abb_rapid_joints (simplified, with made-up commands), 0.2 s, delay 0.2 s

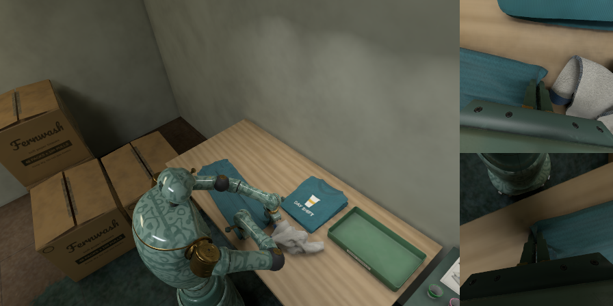R joints 66 21 -97 110 85 -93 122, 332 -18 16, 0 11 -99, 5 99 11, 5. L joints 73 -9 -91 43 97 -96 -99, 524 -23 16, 1 12 -99, -6 -99 -12, 5. Torso joints 345. Base. Camera 7 -805 1428, 29 68 -67, 85 -51 -14
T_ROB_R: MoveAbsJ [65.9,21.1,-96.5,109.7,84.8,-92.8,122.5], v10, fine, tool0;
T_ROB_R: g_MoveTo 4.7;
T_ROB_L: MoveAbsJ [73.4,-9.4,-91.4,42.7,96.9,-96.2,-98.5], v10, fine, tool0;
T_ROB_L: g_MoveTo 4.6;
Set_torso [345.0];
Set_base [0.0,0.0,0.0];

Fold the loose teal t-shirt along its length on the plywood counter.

T_ROB_R: MoveAbsJ [65.3,21.3,-96.2,109.6,83.6,-91.8,121.7], v20, fine, tool0;
T_ROB_R: g_MoveTo 5.7;
T_ROB_L: MoveAbsJ [73.3,-9.7,-91.6,42.0,96.9,-96.7,-98.6], v20, fine, tool0;
T_ROB_L: g_MoveTo 5.3;
Set_base [-0.1,0.0,0.0];
